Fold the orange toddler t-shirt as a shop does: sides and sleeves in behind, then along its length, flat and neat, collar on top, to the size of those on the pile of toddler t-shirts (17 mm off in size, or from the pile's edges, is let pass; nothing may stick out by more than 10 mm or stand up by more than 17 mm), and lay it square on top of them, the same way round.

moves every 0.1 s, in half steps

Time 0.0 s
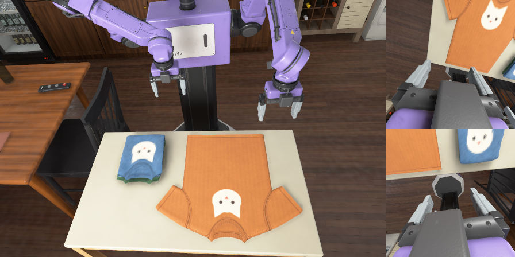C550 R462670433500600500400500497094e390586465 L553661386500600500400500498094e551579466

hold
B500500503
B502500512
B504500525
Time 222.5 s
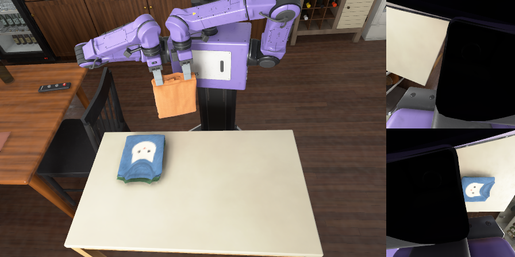C550 R452665443502600491521491403007e378645476 L479665449502600491479509597006e559598443

B511499419
R499500502500502500500 B510499419
B510499422
B509499428
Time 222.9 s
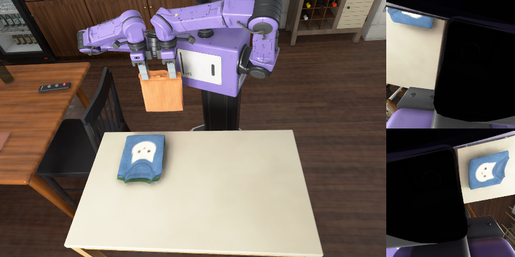C550 R435665455499600491495491401007e373645502 L463665453500600491505509599006e541598429

B508499436
R501500498 B507500446
B506500457
B504500469
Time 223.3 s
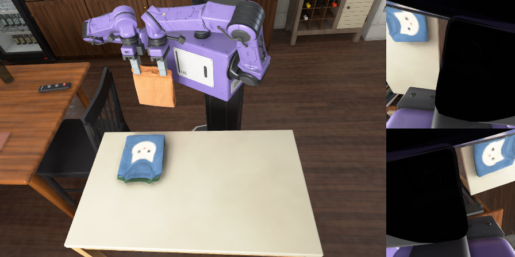C550 R427665464498600491479491403007e373645521 L454665458498600491521509597006e527598421

B502500482
R503498499 L503498499 B504500496
R504498497500500500500 B514500511
B529501525
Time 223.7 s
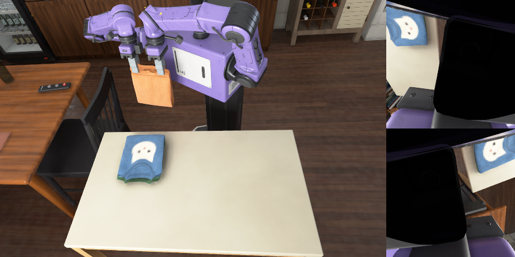C550 R425664464497600491476490403007e372645522 L453664458498600491523510597006e524598419

B544501537
B554502544
R497502492 L497502492 B558502547
B556502546
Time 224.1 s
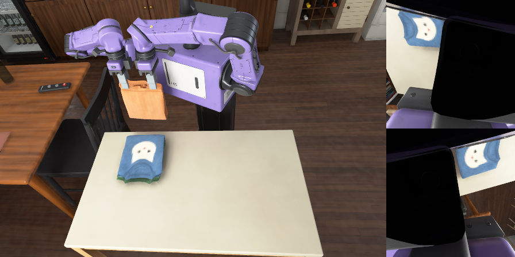C550 R418665437499600491488491401007e359645489 L445665434499600491512509599006e522598405

B547502538
B534501528
B517500513
R502498510
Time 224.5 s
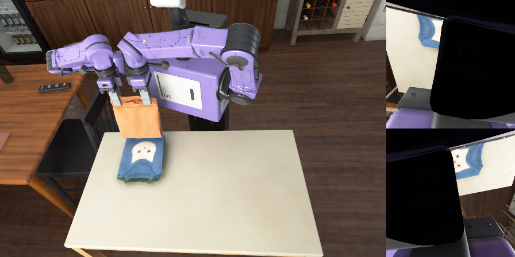C550 R415665417500600492496492400007e351645465 L443665416500600492504508600006e521598394

hold
R501498507
hold
hold
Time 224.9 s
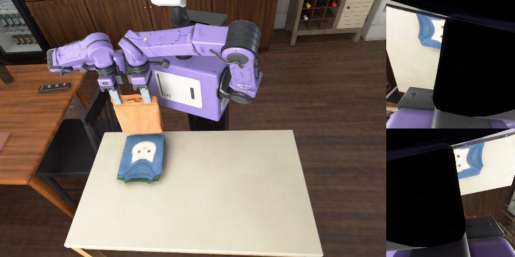C550 R415665419499600491496491401007e351645466 L443665418500600491504509599006e521598395

L500500500
hold
hold
hold
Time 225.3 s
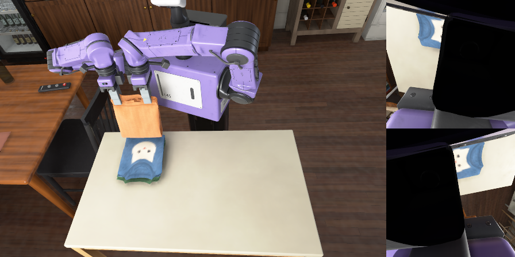C550 R415665419500600491496491401007e351645466 L443665418500600491504509599006e521598395

hold
hold
hold
hold
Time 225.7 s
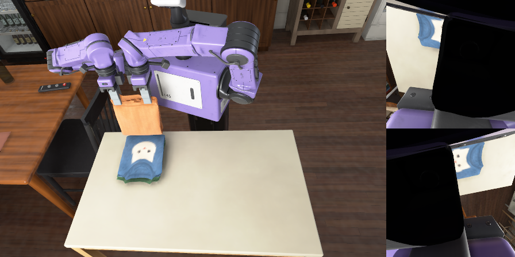C550 R415665419500600491496491401007e351645466 L443665418500600491504509599006e521598395

hold
hold
hold
hold
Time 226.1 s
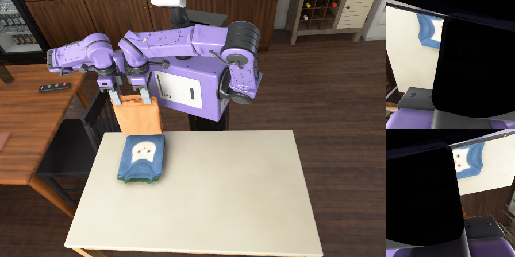C550 R415665419500600491496491401007e351645466 L443665418500600491504509599006e521598395

hold
hold
hold
hold
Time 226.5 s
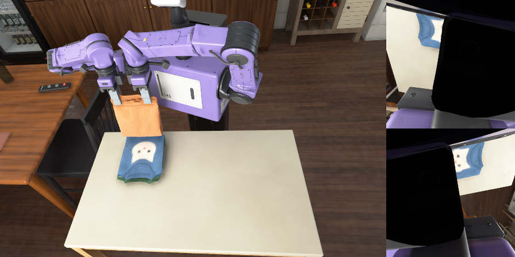C550 R415665419500600491496491401007e351645466 L443665418500600491504509599006e521598395

hold
hold
hold
hold
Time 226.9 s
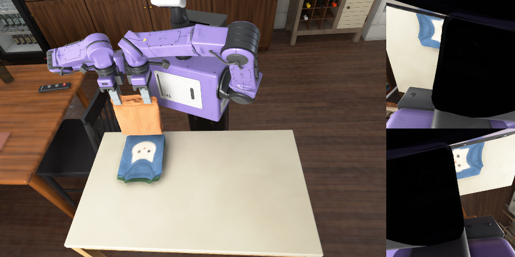C550 R415665419500600491496491401007e351645466 L443665418500600491504509599006e521598395

hold
hold
hold
hold
